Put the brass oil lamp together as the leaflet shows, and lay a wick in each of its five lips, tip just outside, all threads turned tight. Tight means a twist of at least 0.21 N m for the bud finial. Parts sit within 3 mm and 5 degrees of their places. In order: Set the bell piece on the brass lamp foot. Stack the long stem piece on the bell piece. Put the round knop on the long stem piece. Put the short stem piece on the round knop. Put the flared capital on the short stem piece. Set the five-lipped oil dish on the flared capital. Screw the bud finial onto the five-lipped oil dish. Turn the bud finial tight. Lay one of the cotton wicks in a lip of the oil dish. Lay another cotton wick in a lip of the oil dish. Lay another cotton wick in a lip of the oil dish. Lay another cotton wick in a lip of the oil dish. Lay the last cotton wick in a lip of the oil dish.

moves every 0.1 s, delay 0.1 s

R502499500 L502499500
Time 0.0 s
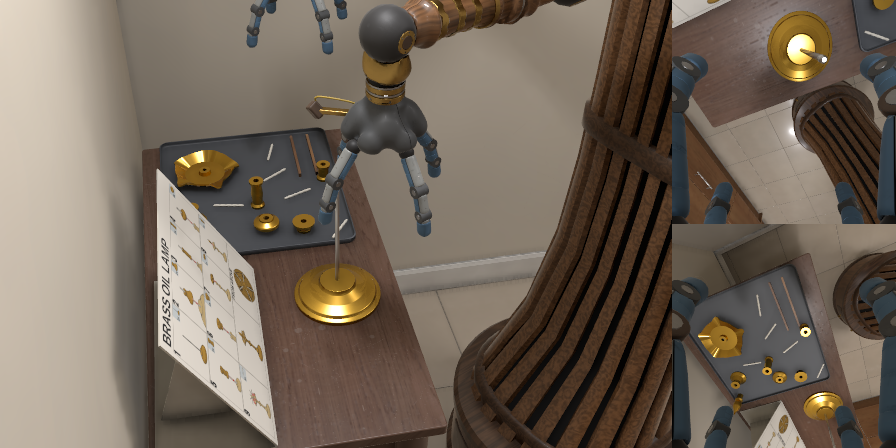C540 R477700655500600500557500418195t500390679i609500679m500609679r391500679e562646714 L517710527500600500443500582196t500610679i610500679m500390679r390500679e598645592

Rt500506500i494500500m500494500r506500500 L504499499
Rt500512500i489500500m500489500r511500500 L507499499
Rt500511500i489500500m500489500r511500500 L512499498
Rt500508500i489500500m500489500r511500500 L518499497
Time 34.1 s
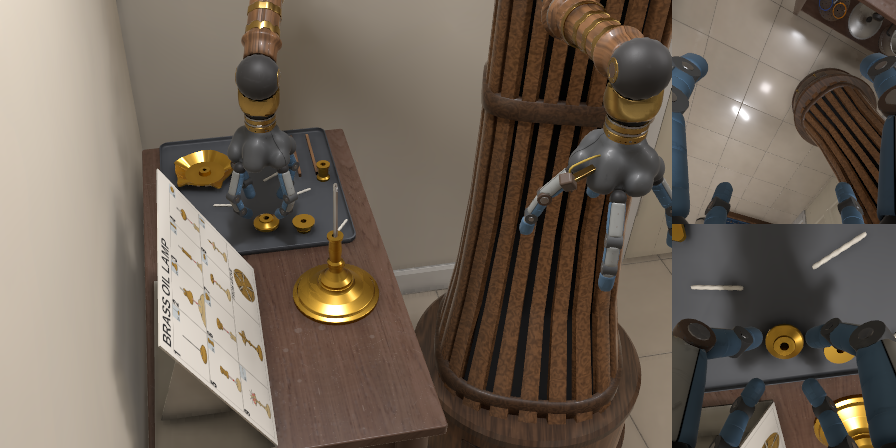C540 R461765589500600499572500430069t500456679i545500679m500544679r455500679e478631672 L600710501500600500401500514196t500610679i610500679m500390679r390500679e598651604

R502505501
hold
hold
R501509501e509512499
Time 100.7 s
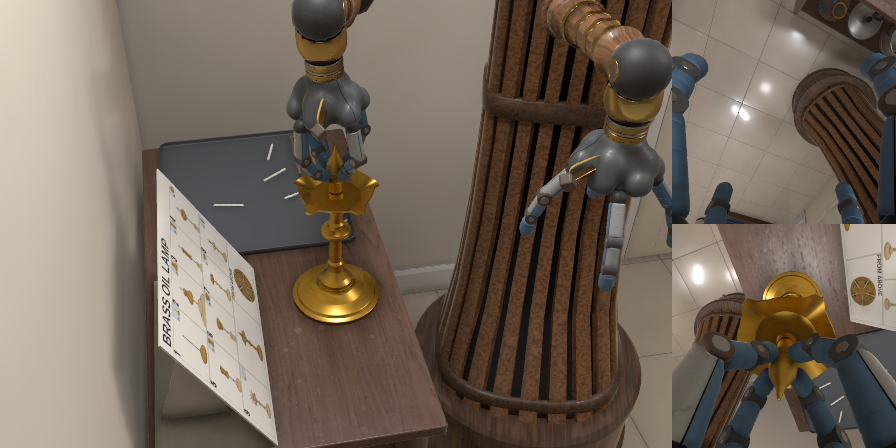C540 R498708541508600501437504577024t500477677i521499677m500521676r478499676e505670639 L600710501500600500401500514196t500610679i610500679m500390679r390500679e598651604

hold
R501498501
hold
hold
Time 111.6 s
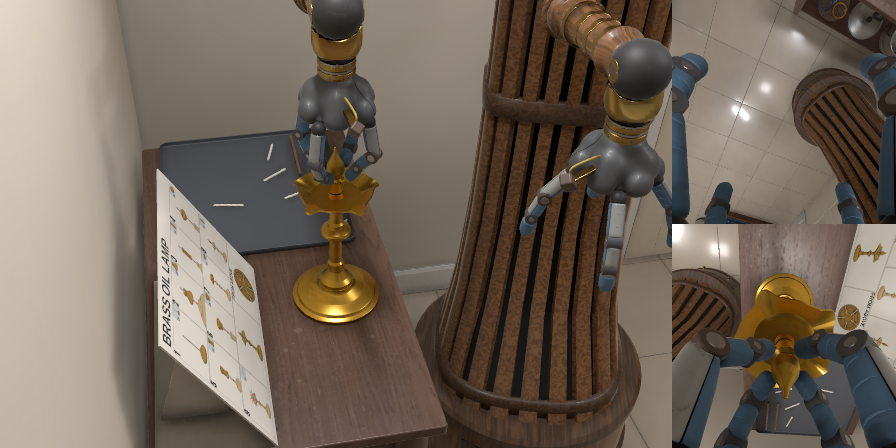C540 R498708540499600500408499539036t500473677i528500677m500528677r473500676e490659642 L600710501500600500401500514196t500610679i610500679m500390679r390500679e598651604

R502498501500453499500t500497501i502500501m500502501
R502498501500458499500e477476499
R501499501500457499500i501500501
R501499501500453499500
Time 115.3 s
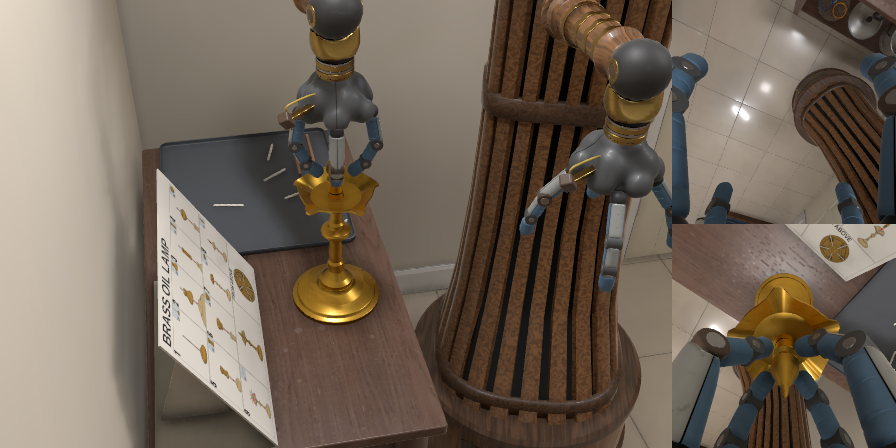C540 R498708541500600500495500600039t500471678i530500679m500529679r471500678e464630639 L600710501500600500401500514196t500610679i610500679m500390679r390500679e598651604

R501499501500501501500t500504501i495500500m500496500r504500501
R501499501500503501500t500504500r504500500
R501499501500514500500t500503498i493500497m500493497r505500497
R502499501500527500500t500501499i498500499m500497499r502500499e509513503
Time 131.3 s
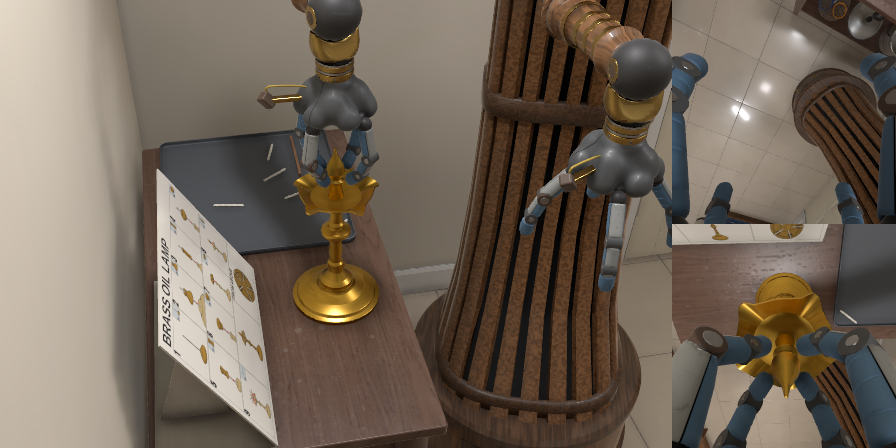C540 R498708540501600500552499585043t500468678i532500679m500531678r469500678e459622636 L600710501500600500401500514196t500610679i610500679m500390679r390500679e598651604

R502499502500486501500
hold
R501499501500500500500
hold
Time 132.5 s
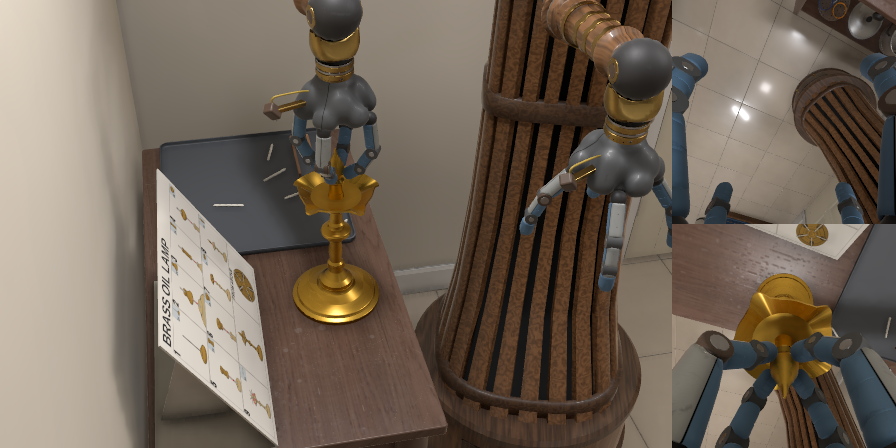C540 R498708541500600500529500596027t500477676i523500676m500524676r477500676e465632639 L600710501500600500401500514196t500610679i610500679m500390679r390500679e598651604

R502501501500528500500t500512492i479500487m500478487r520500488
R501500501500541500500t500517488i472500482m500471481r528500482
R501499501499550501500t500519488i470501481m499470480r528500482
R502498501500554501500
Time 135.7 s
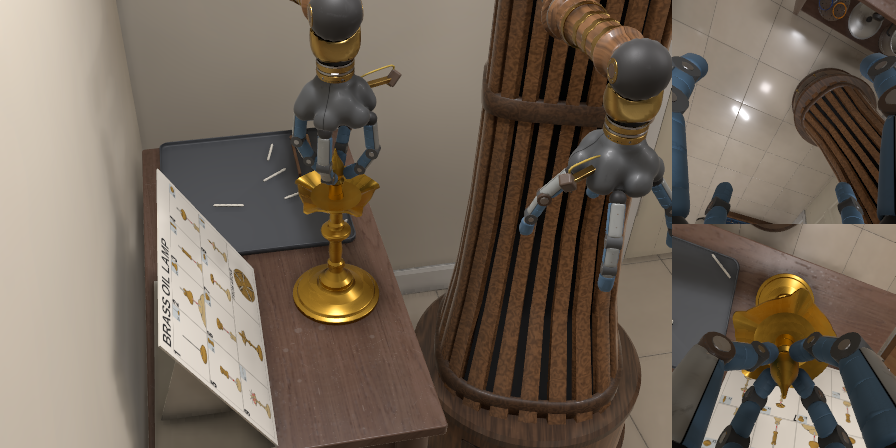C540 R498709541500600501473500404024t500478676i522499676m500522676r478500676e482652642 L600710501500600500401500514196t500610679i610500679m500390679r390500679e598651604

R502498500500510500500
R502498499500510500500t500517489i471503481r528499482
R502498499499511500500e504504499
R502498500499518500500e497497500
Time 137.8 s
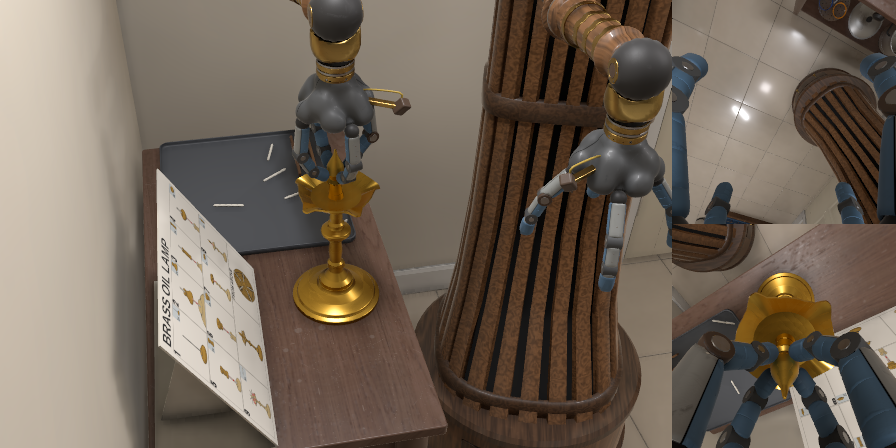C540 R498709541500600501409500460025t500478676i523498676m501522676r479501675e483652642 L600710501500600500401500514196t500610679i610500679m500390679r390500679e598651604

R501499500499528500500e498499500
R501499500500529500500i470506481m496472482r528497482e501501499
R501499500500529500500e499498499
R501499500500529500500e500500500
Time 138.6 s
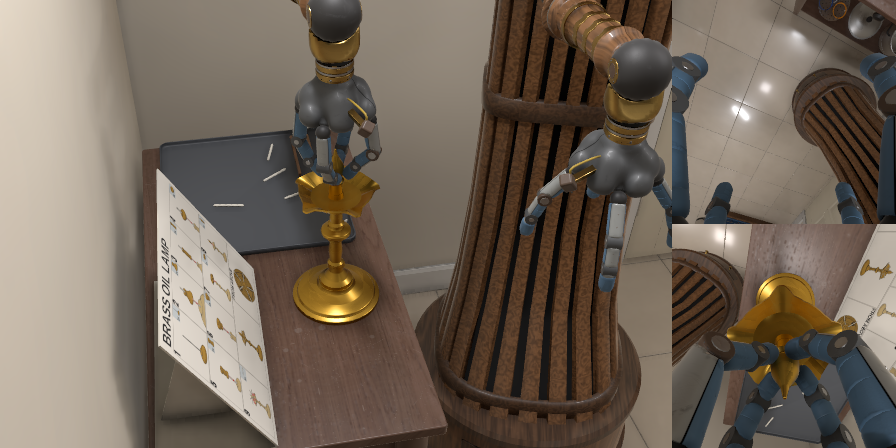C540 R498709541501600501406500534024t500479676i522493675m506522676r479505675e481651642 L600710501500600500401500514196t500610679i610500679m500390679r390500679e598651604

R500499501500510500500e501501500
R501499501500498500500t501516491i472517481m486472481r528486481e498498499
hold
Rt501516491i472518481m486471481r528485481
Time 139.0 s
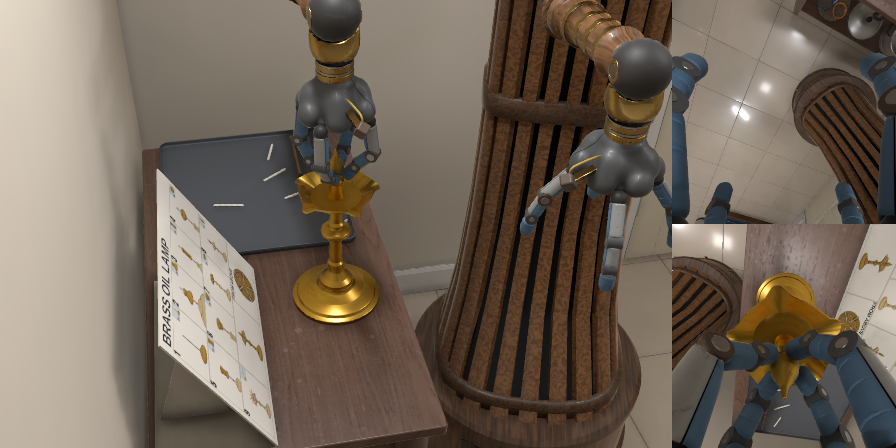C540 R498709541501600501408500539024t500479676i522494676m505522676r479504675e482652642 L600710501500600500401500514196t500610679i610500679m500390679r390500679e598651604

hold
Rt501516491i472519481m486471481r529485480
Rt501512493i477509486m491478487r522489486
Rt500503498i494504497m497494497r507496497
Rt500499500i501500500m500501500r499500500
Rt500499500i501501500r499500500
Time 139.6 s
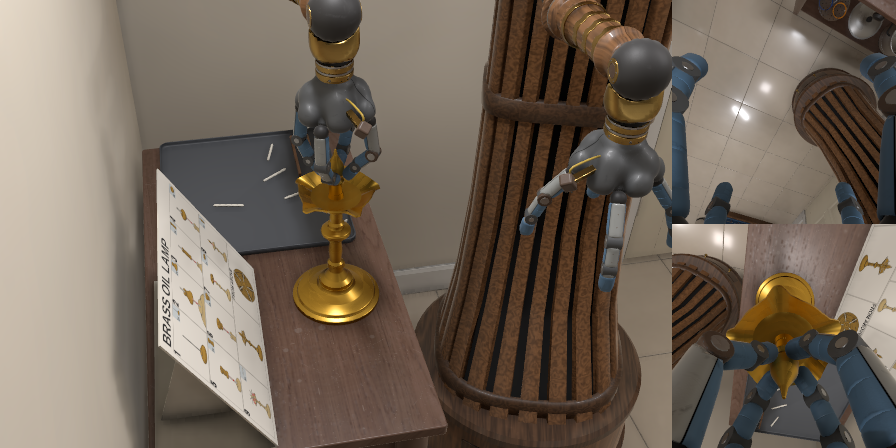C540 R498709541501600501407500537026t500477676i522494676m505523676r478504676e482652642 L600710501500600500401500514196t500610679i610500679m500390679r390500679e598651604

R502496501t500499500i501501500m499502500r498500500
R502486501
R501475501e485486495
R501471501t500499500i501502500m499501500r499499500e476477494
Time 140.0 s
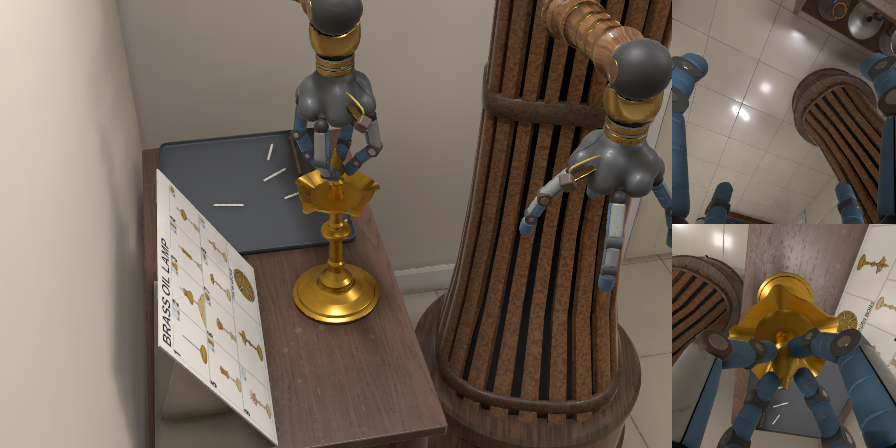C540 R498705541500600501407500538029t500476676i524494676m504525677r476504676e482652642 L600710501500600500401500514196t500610679i610500679m500390679r390500679e598651604

R501474501t500496501i504503501m498503501r496498501e482482494
R502485501t500495502i505504502m497504502r495497502
R502495501t500495502i505503502m497504502r495497502
Ri503502502r497498502
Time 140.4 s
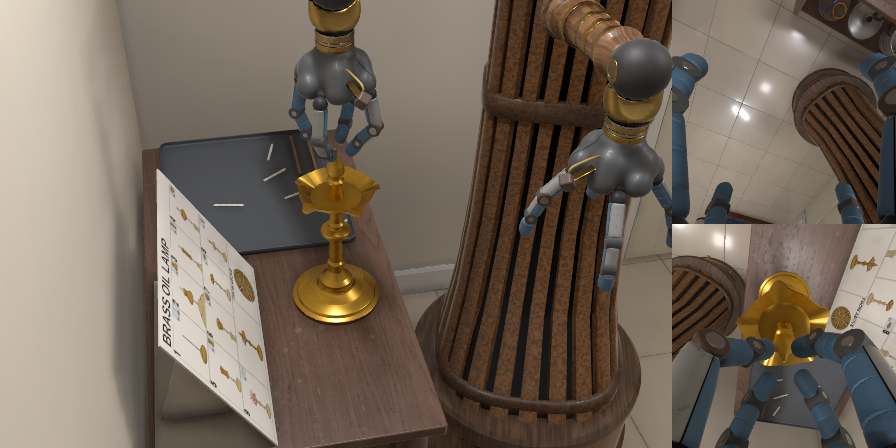C540 R498696541500600501407500538037t500472677i528498677m502528678r472502677e475645640 L599710501500600500401500514196t500610679i610500679m500390679r390500679e598651604

Ri502502501m499502501r498499501
R501497502t500502501i498501501m499498501r501499501
R500491505500502500500t500508500i492501500m500492500r507500500
R499486512500505500500t500511500i488500500m500488500r511500500
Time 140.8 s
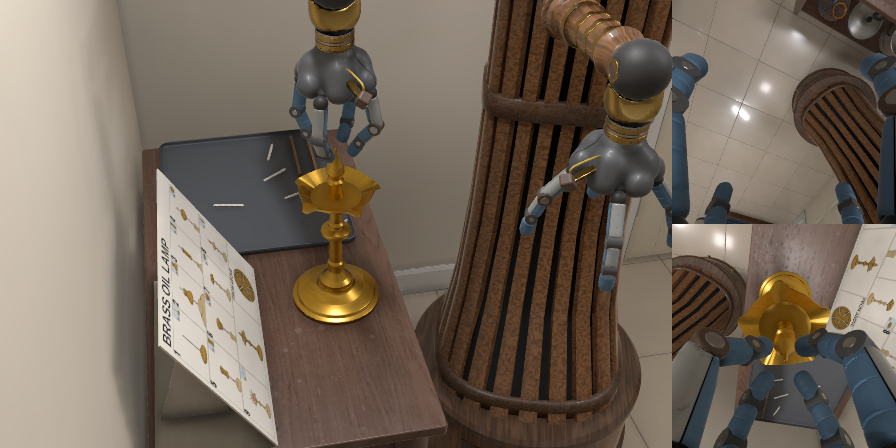C540 R498696541500600501408500538038t500471679i529500679m500529679r471500679e475645640 L600710501500600500401500514196t500610679i610500679m500390679r390500679e598651604

R496488529500512500500t500504500i497500499m500497499r503500500
R493494544499517501500t500507497i488500494m500488494r511500495e514498547
R489503552499517501500t500502500i497500500m500496500r503500500e515490557
R487511555500516500500t500503501m500498501r503500501e522490559
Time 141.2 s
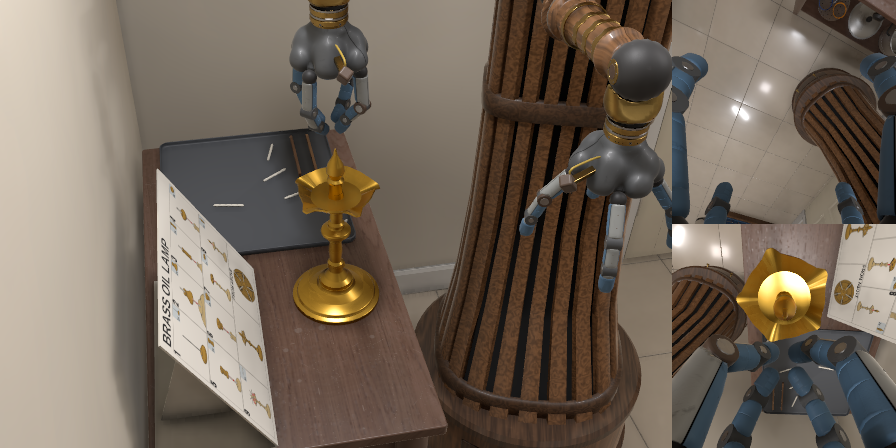C540 R495692555500600500417500555017t500481677i518500676m500518676r481500677e479645653 L600710501500600500401500514196t500610679i610500679m500390679r390500679e598651604

R486520554501513500500i501500502m500501502r501500502e529492558
R485526552501510500500t500507496i489500494m500490494r511500494e532491555
R483530550501508500500t500501500i499500500m500500501r501500500e532488550
R483533548500506500500e532487545
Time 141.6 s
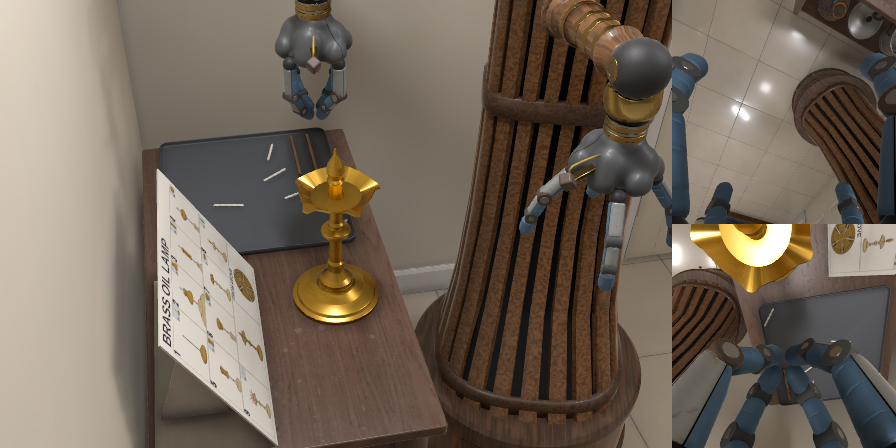C540 R487702579500600500428500570008t500485677i513500676m500513676r487500676e491641679 L600710501500600500401500514196t500610679i610500679m500390679r390500679e598651604

R484535548500504500500e531487540
R484535548500504500500e529487534
R484534547500503500500e527487528
R485534546500502501500e532496523
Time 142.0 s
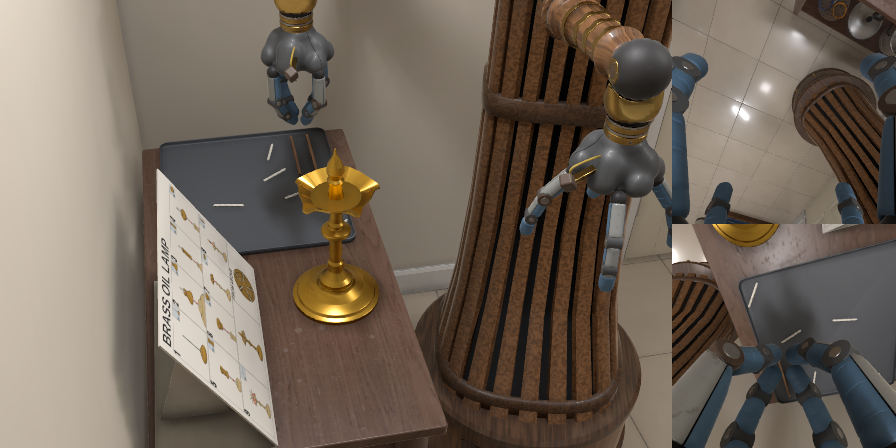C540 R479718599500600500433500575015t500483679i517500678m500517679r483500679e505635697 L600710501500600500401500514196t500610679i610500679m500390679r390500679e598651604

R486534546500502501500e549516515
R486533546500502500500e563533504
R486533547500502500500e566538494
R487534547e551528492
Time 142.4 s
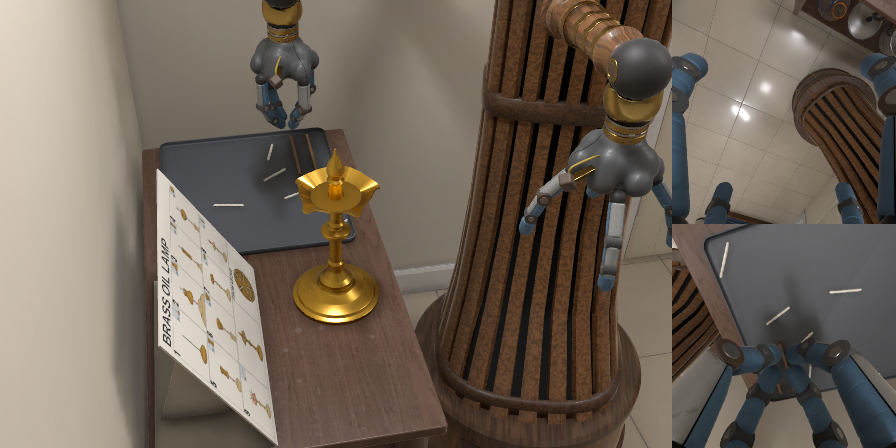C540 R472734619500600499436501576015t500483679i517500679m500517679r483500679e526641705 L600710501500600500401500514196t500610679i610500679m500390679r390500679e597651604

R487535548501501501500
R486535549
R485535550
R486534550e502495505
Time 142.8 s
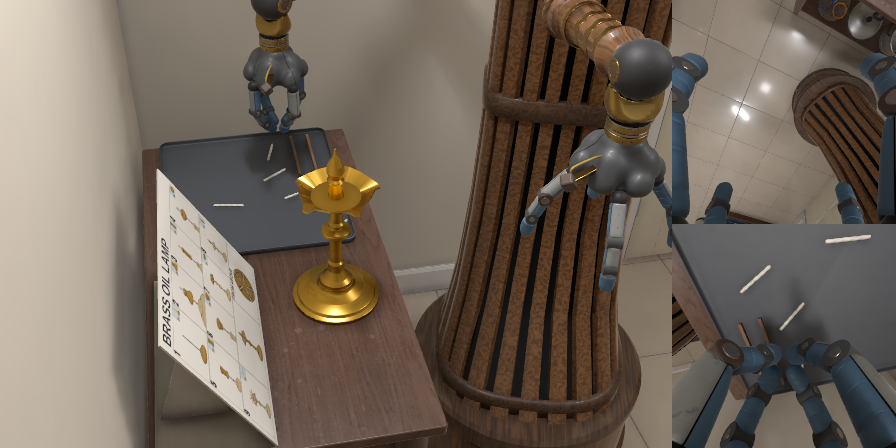C540 R465750640500600500436500577015t500483679i517500679m500517679r483500679e541647704 L600710501500600500401500514196t500610679i610500679m500390679r390500679e598651604

R488531544e498496503
R491528537e497500499
R495526523e497505495
R499523510e496508492
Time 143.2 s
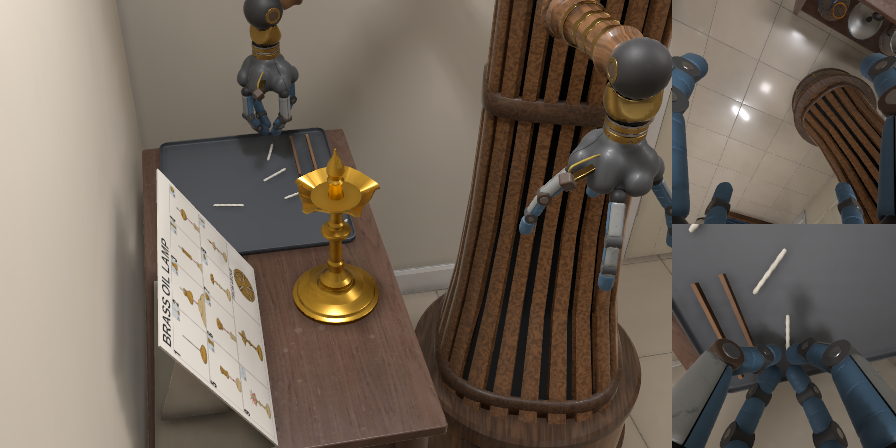C540 R460762657500600500436500577015t500483679i517500679m500517679r483500679e541646705 L600710501500600500401500514196t500610679i610500679m500390679r390500679e597651604

R501515502
R501505500
hold
hold
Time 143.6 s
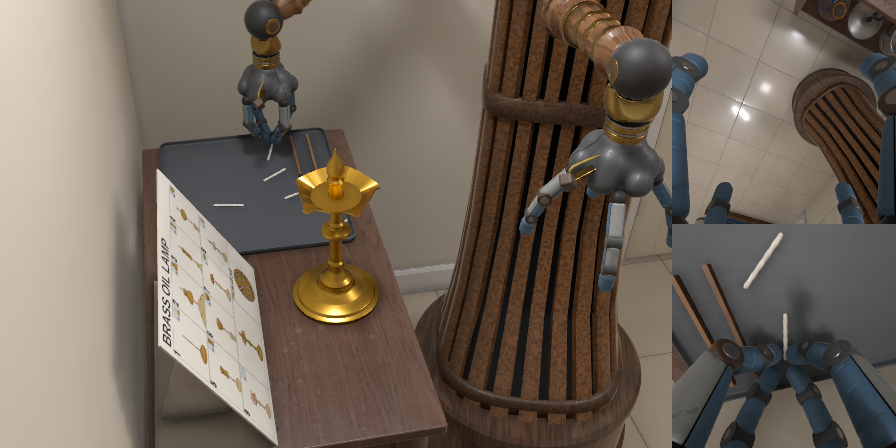C540 R459770660500600500436500577015t500483679i517500679m500517679r483500679e540648703 L600710501500600500401500514196t500610679i610500679m500390679r390500679e598651604

R501499500
hold
hold
R500500499
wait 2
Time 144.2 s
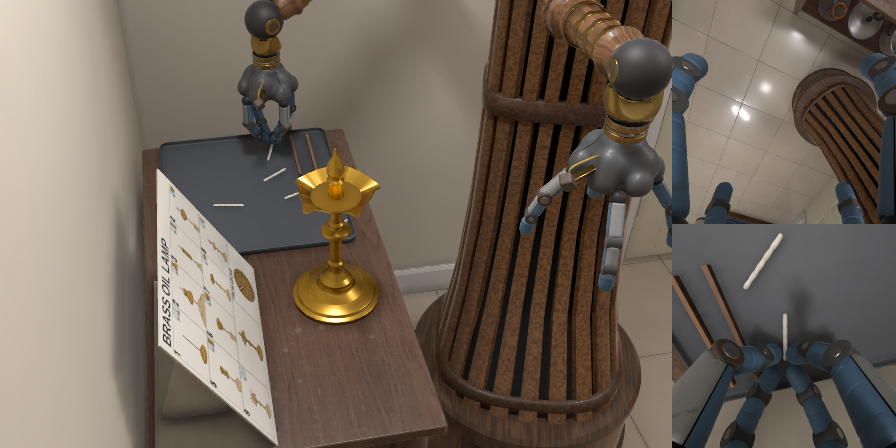C540 R459770660500600500436500577015t500483679i517500679m500517679r483500679e540648703 L600710501500600500401500514196t500610679i610500679m500390679r390500679e598651604

hold
R500507501
R500515501500499500500
R501517501
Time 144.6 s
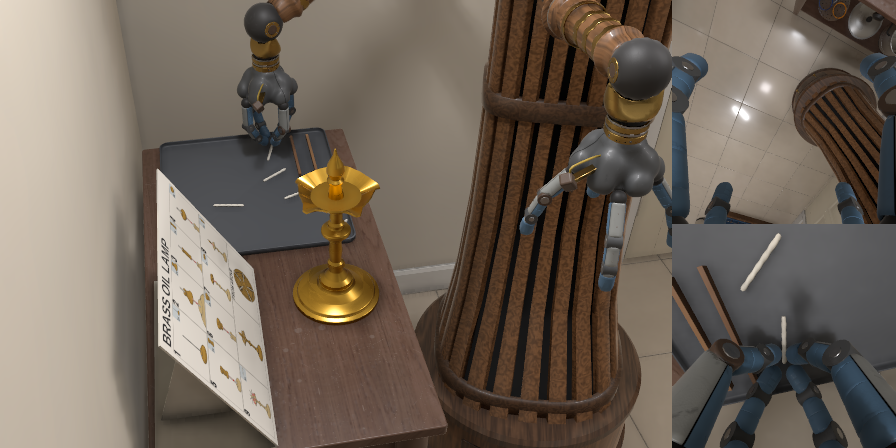C540 R459772659500600500436500577015t500483679i517500679m500517679r483500679e540649702 L600710501500600500401500514196t500610679i610500679m500390679r390500679e598651604

R501513501
R501507500
hold
Rm500501500
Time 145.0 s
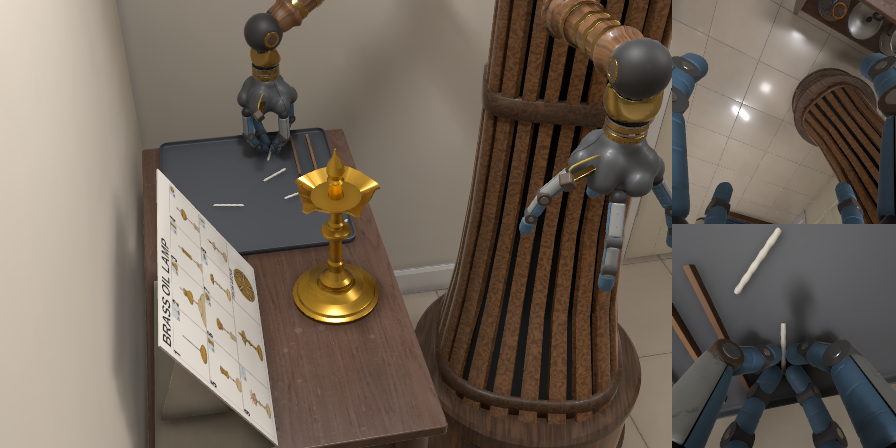C540 R459777659500600500436500577014t500483679i517500679m500517679r483500679e538651699 L600710501500600500401500514196t500610679i610500679m500390679r390500679e598651604

hold
Rt500502500i498500500m500497500r502500500
Rt500504500i496500500m500495500r505500500
Rt500504500
Rt500504500i495500500m500495500r505500500
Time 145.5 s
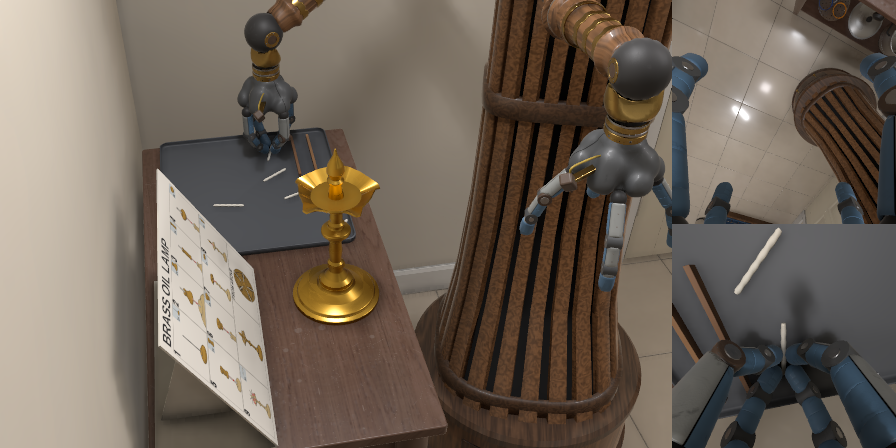C540 R459777659500600500436500577012t500484679i516500679m500516679r484500679e538651699 L600710501500600500401500514196t500610679i610500679m500390679r390500679e598651604

Rt500504500i495500500m500495500r505500500
Rt500505500i495500500m500495500r505500500
Rt500506500i494500500m500494500r506500500
Rt500503498i496501497m500495497r505500497
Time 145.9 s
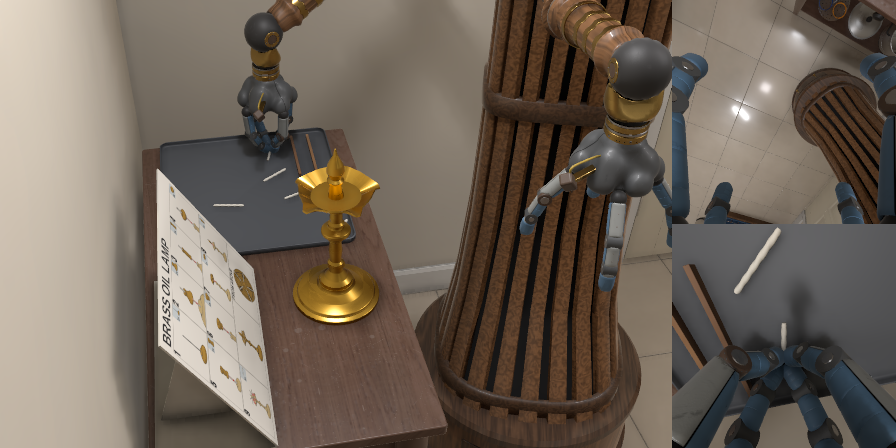C540 R459776660500600500436500577003t500489680i512499680m500511680r488500680e538651699 L600710501500600500401500514196t500610679i610500679m500390679r390500679e598651604

Rt500509495i488501493m500488493r512500493
Rt500510494i486501492m501486492r514499492
Rt500511495i485501493m501485493r515499493
Ri485501492m501484492r516499492
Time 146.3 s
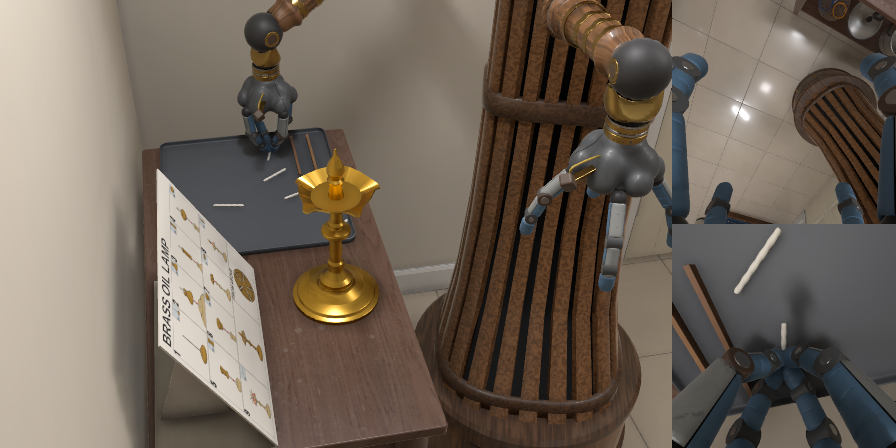C540 R459776660500600500436500577000t500490680i510499679m499510680r489501680e538651699 L600710501500600500401500514196t500610679i610500679m500390679r390500679e598651604

Rt500512494i484501491m501483491r517499491
Rt500512493i483501490m501482489r518499489
Rt500513492i481501489m501481488r519499488
R502501501
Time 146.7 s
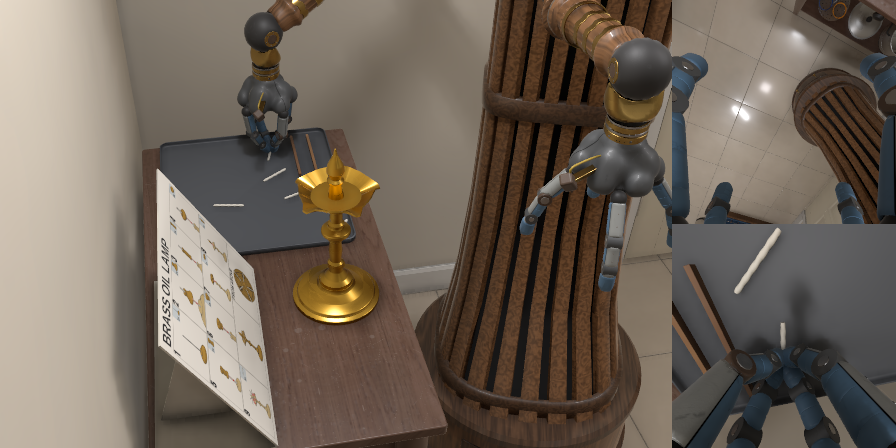C540 R459776660500600500436500577000t500491680i510499680m499509680r490501680e538651699 L600710501500600500401500514196t500610679i610500679m500390679r390500679e598651604

R503491499r519499489
R507478494499499500500i482502489e503491510
R516467482499497500500
R525463470500496500500
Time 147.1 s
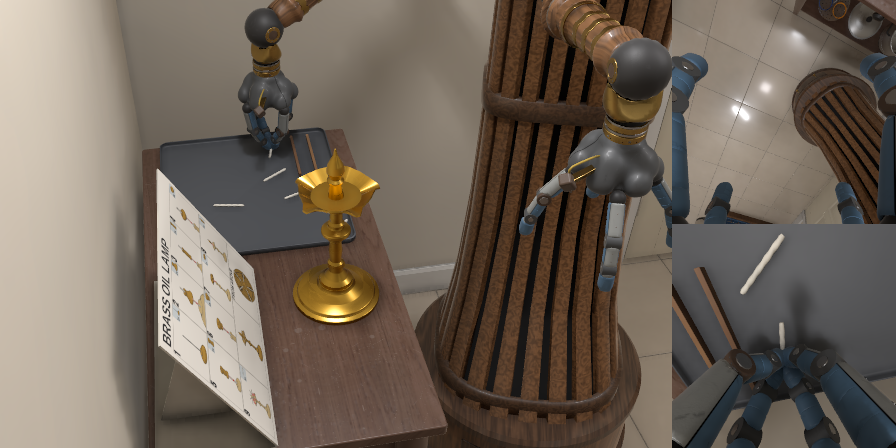C540 R460772658500600500435500576000t500491680i509498680m499509680r490501680e540649702 L599710501500600500401500514196t500610679i610500679m500390679r390500679e597651604

R532462462500496500500
R534461459500495499500e508493507
R534461458500494499500
R534462457500494499500e515509494
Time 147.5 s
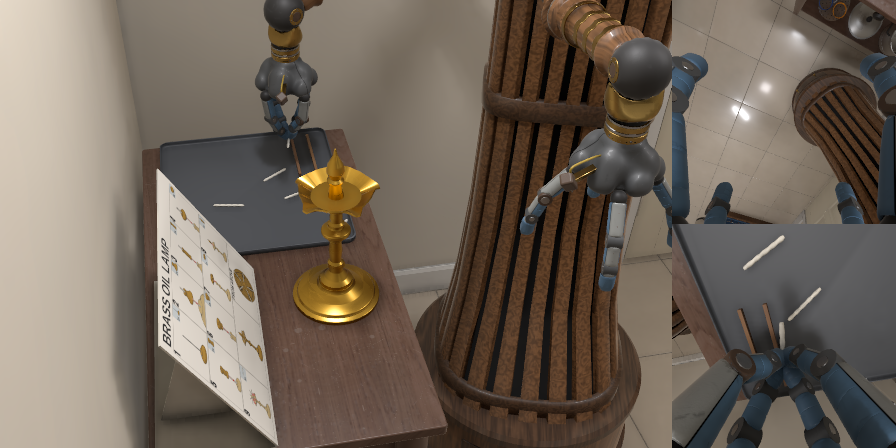C540 R470758645499600500431499573000t500491680i509498680m499509680r490501680e546646706 L600710501500600500401500514196t500610679i610500679m500390679r390500679e598651604

R534463457500495499500e516514490
R533463455500495499500e504510491
R531465456500495499500e493508492
R529467457500495499500e483507492
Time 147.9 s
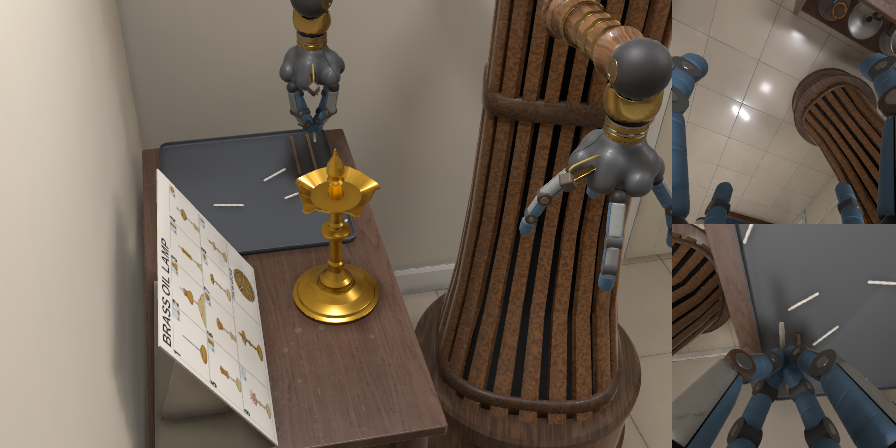C540 R487739624499600500425499566000t500491680i509498680m499509680r490501680e552649704 L600710501500600500401500514196t500610679i610500679m500390679r390500679e598651604

R528467455500495499500e476509489
R528466452500494499500e475515481
R528467449500494499500e476524471
R527468447500495499500e477530461
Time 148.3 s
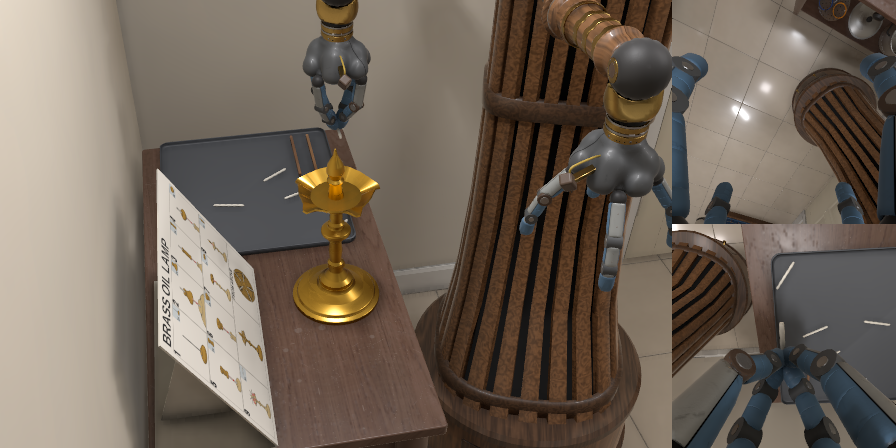C540 R498726607499600500420499561000t500491680i509498680m499509680r490501680e543653699 L600710501500600500401500514196t500610679i610500679m500390679r390500679e598651604

R524470445500495500500e478534451
R521472445500495500500e480535443
R516480456500496499500
R510488471500497500500
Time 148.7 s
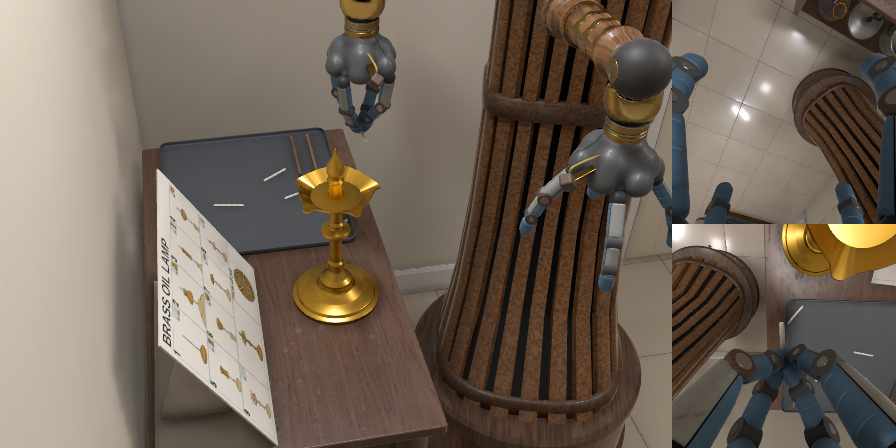C540 R510711580500600500415500553000t500491680i509498680m499509680r490501680e534667678 L600710501500600500401500514196t500610679i610500679m500390679r390500679e598651604

R506492479500498500500e487509475
R505492481500498500500e472500481
R505492480e463495484
R504493478499498500500e462494482
